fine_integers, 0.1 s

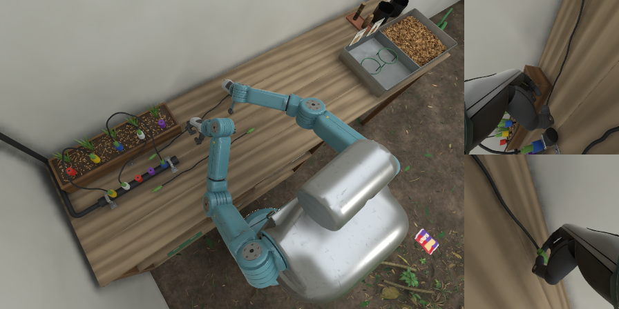R 720 -149 20, 8 -45 -89, 99 16 1, 2, tips 18 35 106, 18 59 107, 7 46 61. L 598 151 75, 0 46 -89, -100 1 1, 14, tips 17 -26 107, 17 -68 107, 7 -44 74. Base. Camera 166 323 1047, 26 -26 -93, -57 -82 7
71981,-14939,1955,17816,20873,-4261,219,1780,3535,10566,1826,5928,10720,667,4581,6107,59790,15134,7479,-19479,19686,4803,1449,1739,-2618,10652,1740,-6775,10743,659,-4359,7404,0,0,0

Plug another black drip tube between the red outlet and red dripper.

72645,-19177,2049,17862,20937,-4205,0,1881,4458,10170,2047,4845,10106,668,4556,6204,62662,14238,8180,-20107,19076,4880,1436,1746,-2598,10653,1742,-6780,10739,656,-4371,7344,-1,23,0
